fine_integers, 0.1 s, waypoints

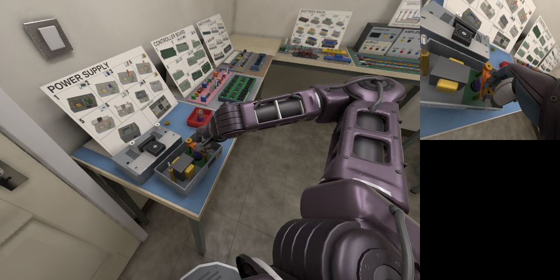R 427 -205 83, 0 1 -100, 100 2 0, 15, tips 13 26 104, 21 50 106, 6 56 106, -8 35 48, -18 35 43. Base. Head -31 46. Camera 120 -42 483, 60 -36 -72, -51 -86 0
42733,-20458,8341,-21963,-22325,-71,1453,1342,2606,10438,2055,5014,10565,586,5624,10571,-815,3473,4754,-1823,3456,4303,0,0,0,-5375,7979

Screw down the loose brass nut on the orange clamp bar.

42948,-20772,8292,-26627,-16641,-8,0,1621,3917,10037,1861,4270,10308,489,4419,10169,-818,3529,4701,-1794,3460,4287,8,-26,0,-5253,7993
